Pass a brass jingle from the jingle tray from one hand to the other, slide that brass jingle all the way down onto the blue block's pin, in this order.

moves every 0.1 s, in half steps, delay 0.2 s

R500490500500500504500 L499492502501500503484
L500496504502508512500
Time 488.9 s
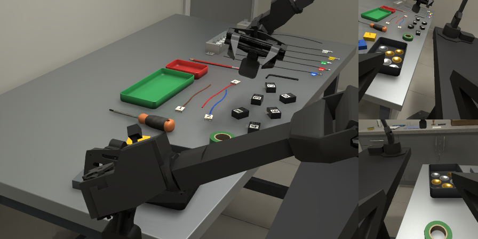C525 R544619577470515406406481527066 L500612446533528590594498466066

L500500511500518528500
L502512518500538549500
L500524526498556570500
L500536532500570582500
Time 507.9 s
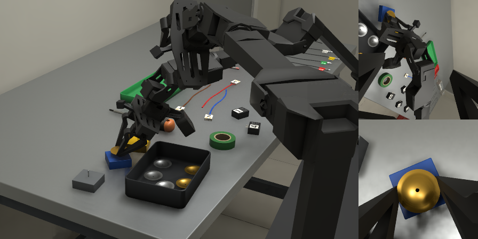C525 R473660540449586495488498599038 L499594504466560572485421559065

R490488503
hold
hold
hold
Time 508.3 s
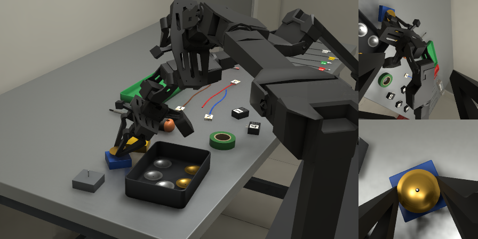C525 R472661540449586495488498599038 L499594504466560572485421559065

R490484503
R488484502
hold
hold
hold
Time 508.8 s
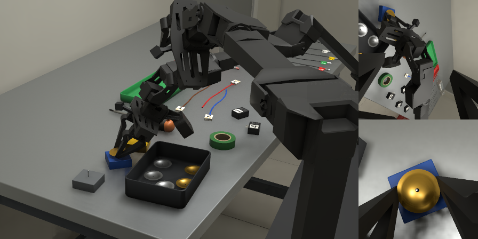C525 R472662540450586495488498599038 L499594504466560572485421559065

R490482503498500506510
hold
hold
hold
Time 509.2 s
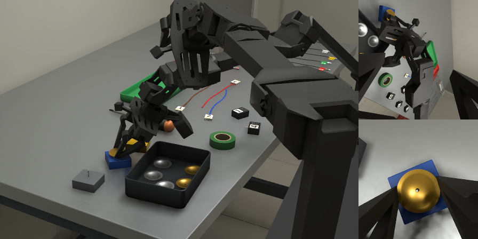C525 R472662540449586495488498599048 L499594504466560572485421559065

R496476500
R497438501497500507500
R500398500496500509518
R509368499
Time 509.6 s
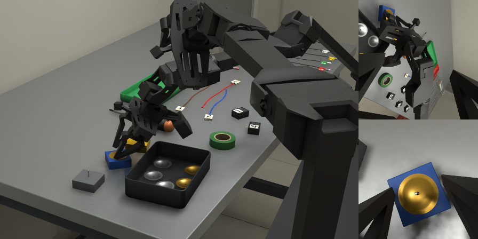C525 R472661540449586495488498599048 L499594504466560572485421559065

R519340497496498511500
R534318496497498514500
R548316498
R554338500
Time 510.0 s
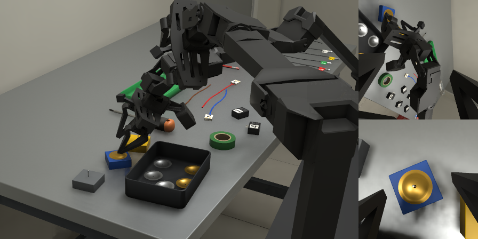C525 R474652540450587496488497599066 L499594504466560572485421559065

R547362501
R532392502
hold
hold
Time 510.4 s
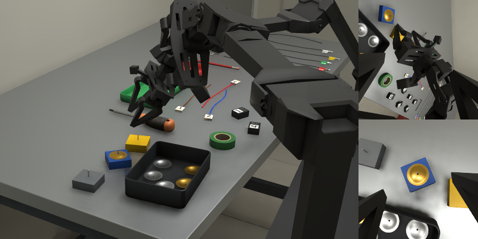C525 R481639541450586496487497599066 L499594504466560572485421559065

hold
hold
hold
hold
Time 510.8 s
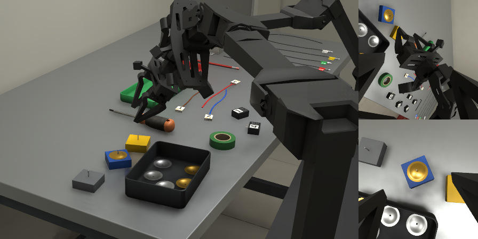C525 R482638541450586496487497599066 L499594504466560572485421559065

hold
hold
hold
hold
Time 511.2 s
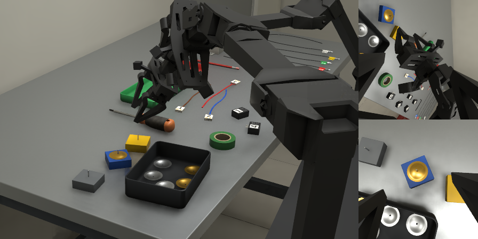C525 R482638541450586496487497599066 L499594504466560572485421559065

hold
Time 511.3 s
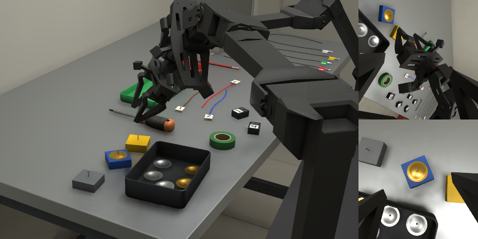C525 R482638541450586496487497599066 L499594504466560572485421559065

hold
hold
hold
hold
hold
hold
hold
hold
hold
hold
hold
hold
hold
hold
R503436499
done
